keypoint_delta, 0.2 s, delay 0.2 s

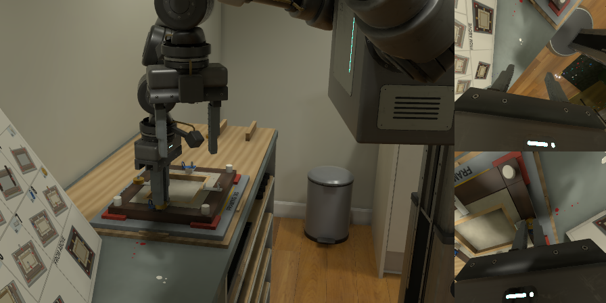R -127 402 914, 0 100 0, -32 0 -95, 12. L -57 236 722, 0 100 0, 97 0 23, 64. Base. Camera 472, 0 32 95, 100 -1 0

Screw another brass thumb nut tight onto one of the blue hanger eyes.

R500504499516499490484499513 L500500500 B500500500
